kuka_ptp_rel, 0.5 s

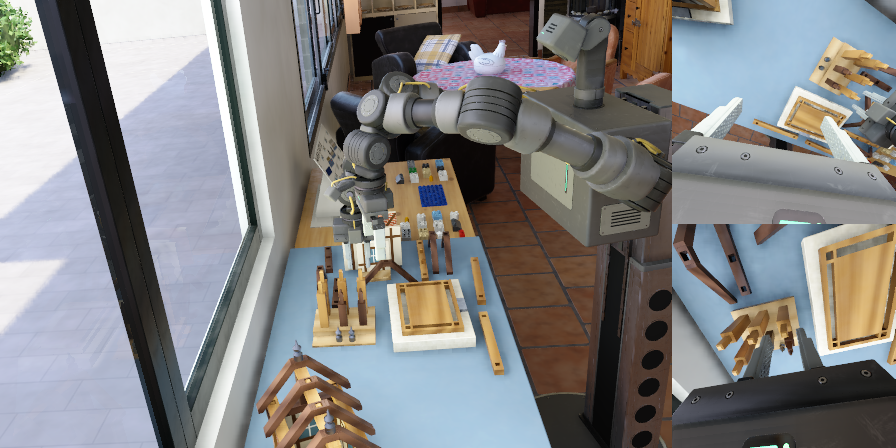R joints 108 4 -126 76 -60 25 86, 598 -97 172, 0 0 -100, -98 21 0, 34. L joints 123 7 -120 74 -75 38 154, 595 130 341, 0 0 -100, 0 -100 0, 110. Torso joints 721. Base. Camera 822 1368 978, -11 -90 -42, -98 16 -10

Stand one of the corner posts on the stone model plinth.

R: PTP_REL {A1 -2.45, A2 -0.18, A3 -0.42, A4 -0.72, A5 0.96, A6 -1.86, A7 -0.12}
L: PTP_REL {A1 -0.04, A2 -0.08, A3 -0.07, A4 -0.16, A5 0.00, A6 0.06, A7 -0.09}
